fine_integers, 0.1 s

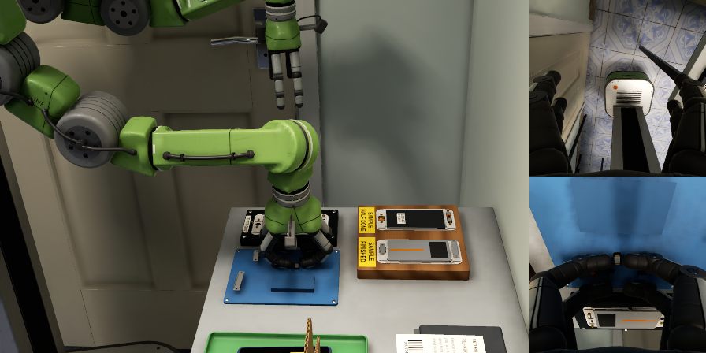R 496 -258 5, 3 17 -99, -99 15 0, 11, tips 18 -14 131, 18 13 130, -18 13 130, -18 -14 131. L 529 115 168, 0 0 -100, 0 -100 0, 126, tips 18 74 147, 18 -74 147, -18 -74 147, -18 74 147. Camera 406 -1282 780, 4 86 -51, 99 -9 -8
49559,-25836,544,-19649,22755,1680,1087,1843,-1364,13061,1842,1322,13034,-1842,1342,13045,-1842,-1353,13053,52864,11474,16761,-31406,-6,28,12610,1843,7400,14657,1842,-7407,14654,-1842,-7407,14654,-1842,7408,14653

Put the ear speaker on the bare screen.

49588,-25862,314,-19632,22756,1652,1102,1843,-1357,13061,1842,1349,13049,-1842,1369,13060,-1842,-1379,13068,52854,11466,16768,-31412,-6,12,12610,1842,7400,14657,1842,-7408,14654,-1842,-7407,14654,-1842,7408,14653
